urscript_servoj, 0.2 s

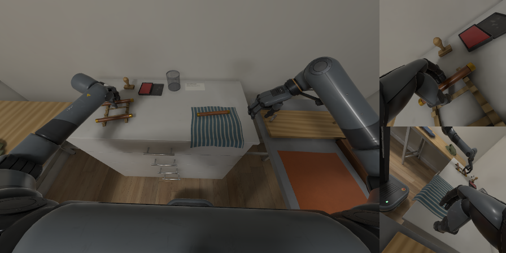R joints 20 63 -6 107 103 -92 -58, 492 -295 968, 0 0 -100, -1 100 0, 43, tips 17 17 124, 26 77 125, 6 76 124, -13 40 67. L joints 22 60 -23 90 42 -61 37, 638 441 881, -1 0 -100, -97 -24 1, 40, tips 17 -18 124, 26 -75 125, 6 -75 125, -13 -40 67. Torso joints 651. Base. Head 2 55. Camera 122 2 1395, 57 2 -82, 3 -100 0
servoj([0.3479, 1.1003, -0.0995, 1.8757, 1.7999, -1.6121, -1.0116]) # right
rq_move(140) # right
set_thumb([0.017, 0.017, 0.124]) # right
set_index([0.026, 0.077, 0.125]) # right
set_middle([0.006, 0.076, 0.124]) # right
set_ring([-0.013, 0.040, 0.067]) # right
servoj([0.3842, 1.0404, -0.4050, 1.5768, 0.7267, -1.0580, 0.6529]) # left
rq_move(149) # left
set_thumb([0.017, -0.018, 0.124]) # left
set_index([0.026, -0.075, 0.125]) # left
set_middle([0.006, -0.075, 0.125]) # left
set_ring([-0.013, -0.040, 0.067]) # left
set_torso([0.651])
set_base([0.000, 0.000, 0.0000])
set_head([0.0324, 0.9589])

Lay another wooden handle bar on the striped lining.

servoj([0.3501, 1.0993, -0.1013, 1.8739, 1.7992, -1.6125, -1.0114]) # right
rq_move(141) # right
set_middle([0.006, 0.077, 0.125]) # right
set_ring([-0.013, 0.039, 0.067]) # right
servoj([0.3839, 1.0379, -0.4073, 1.5742, 0.7255, -1.0558, 0.6530]) # left
rq_move(164) # left
set_thumb([0.017, -0.024, 0.124]) # left
set_index([0.026, -0.072, 0.125]) # left
set_middle([0.006, -0.072, 0.125]) # left
set_ring([-0.013, -0.040, 0.066]) # left
